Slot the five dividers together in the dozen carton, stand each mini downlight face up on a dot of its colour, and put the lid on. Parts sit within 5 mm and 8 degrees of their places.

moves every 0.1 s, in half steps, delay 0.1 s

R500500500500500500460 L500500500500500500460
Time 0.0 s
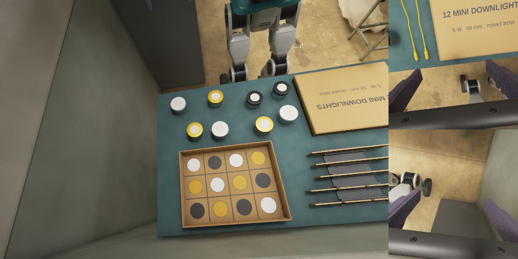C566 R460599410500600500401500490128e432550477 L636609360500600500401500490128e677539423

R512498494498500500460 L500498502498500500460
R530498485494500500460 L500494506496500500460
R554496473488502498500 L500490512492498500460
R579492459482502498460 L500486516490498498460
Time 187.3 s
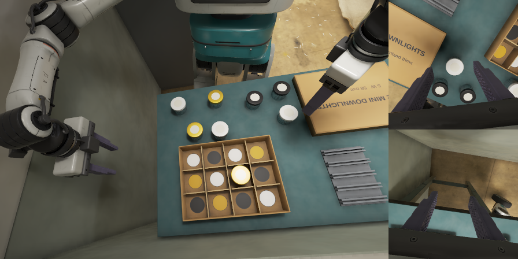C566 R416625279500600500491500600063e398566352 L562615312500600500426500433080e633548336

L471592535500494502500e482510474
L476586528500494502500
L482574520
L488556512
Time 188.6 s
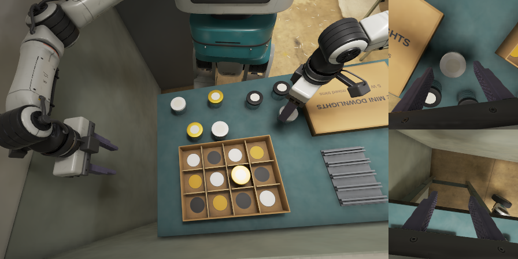C566 R416625279500600500491500600063e398566351 L556637319500600500430500429080e628553329

L528414474e523480536
L530406471500500500500e521482534
L528412474
L524424478
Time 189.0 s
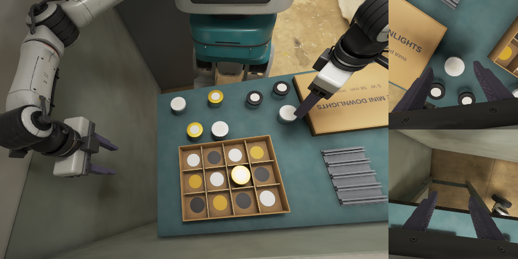C566 R416625279500600500491500600063e398566352 L561619314499600500430500429080e633549336

L516446482
L510464488
L506482494
hold
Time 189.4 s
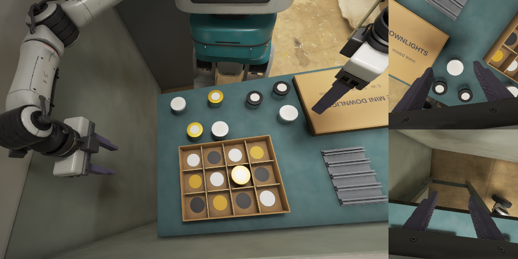C566 R416625279500600500491500600063e398566352 L565606310500600500430500429080e634547339

hold
hold
L494516506
L488534512
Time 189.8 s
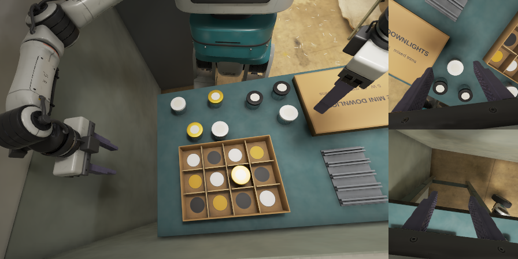C566 R416625279500600500491500600063e398566352 L565606309500600500430500429080e634547339

L480554520
L472570526e490504484
L469584531e484504476
L469590531e479510468
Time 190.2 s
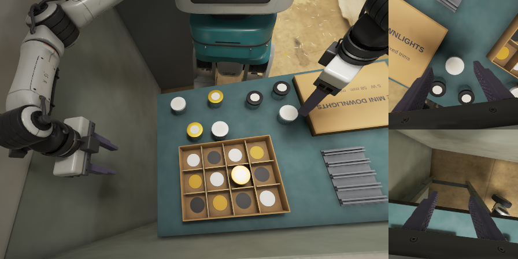C566 R416625279500600500491500600063e398566352 L560619314500600500430500429080e633548336

L474586526
L480574520
L488556512
L494538506
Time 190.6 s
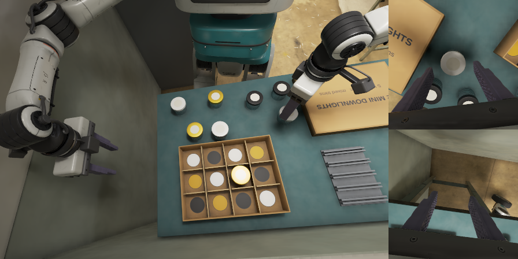C566 R416625279500600500491500600063e398566351 L555637320500600500430501429080e628551329

L498520502
hold
hold
hold
hold
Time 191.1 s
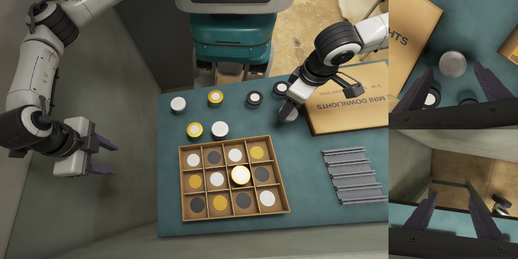C566 R416625279500600500491500600063e398566352 L555641320500600500430500429080e627553327

L504484494
L510468490
L518448486
L522430480e521480532
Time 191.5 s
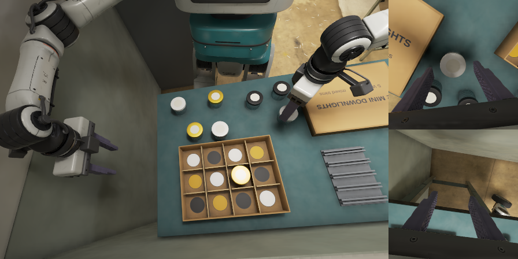C566 R416625279500600500491500600063e398566352 L556636318500600500430500429080e628553329

L526414474
L527406470
L528412474
L524424478
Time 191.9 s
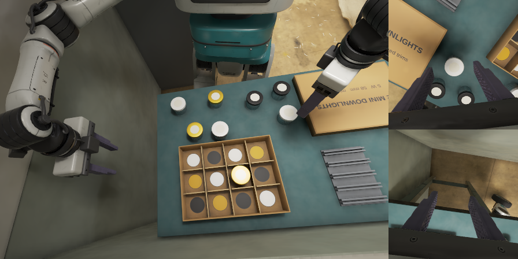C566 R416625279500600500491500600063e398566352 L562617313499600500430499429080e633549336

L518444482
L512464488
L506482494
hold
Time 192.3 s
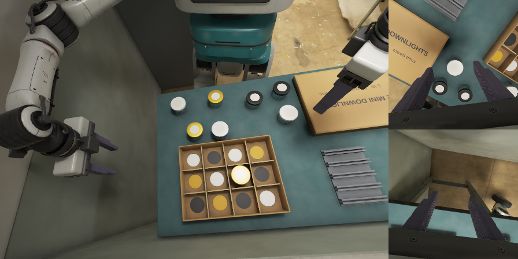C566 R416625279500600500491500600063e398566352 L565606309499600500430500429080e634548339

hold
hold
L494516506
L488534512e498498498
L480554520
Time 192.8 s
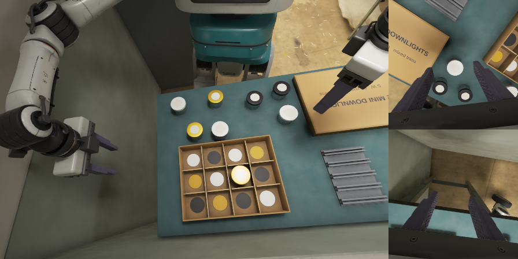C566 R416625279500600500491500600063e398566352 L565607310500600500430500429080e634547338

L472570526
L469586533
L469590533
L472584526
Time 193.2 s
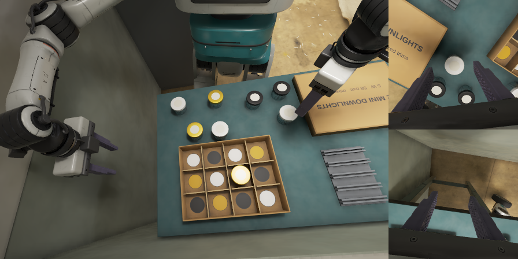C566 R416625279500600500491500600063e398566352 L560622315500600500430500429080e632549334

L480574518e480508472
L488558510e486508480
L494538506
L498520502
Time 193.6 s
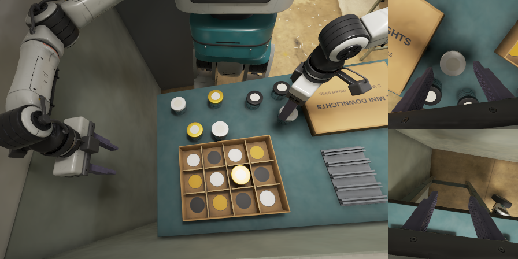C566 R416625279500600500491500600063e398566351 L555638320500600500430500429080e627551328

hold
hold
hold
L506484496
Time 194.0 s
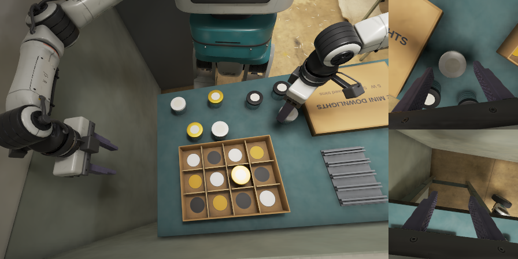C566 R416625279500600500491500600063e398566351 L555641320500600500430500429080e627553327

L510466490
L516446484
L522430480
L528414474
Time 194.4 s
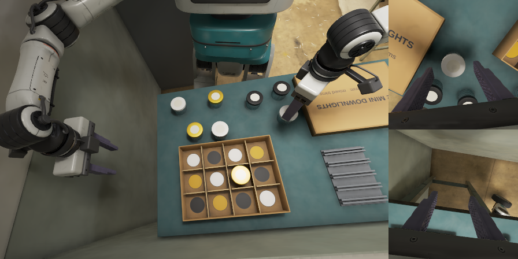C566 R416625279500600500491500600063e398566352 L558632317500600500430500429080e630551331

L530406471
L528412474e510480524
L524424478e504476518
L516444482e504486510
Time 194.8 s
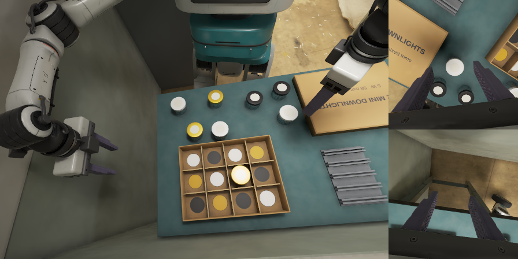C566 R416625279500600500491500600063e398566352 L563613311499600500430499429080e634549338

L510464488
L506484494
hold
hold
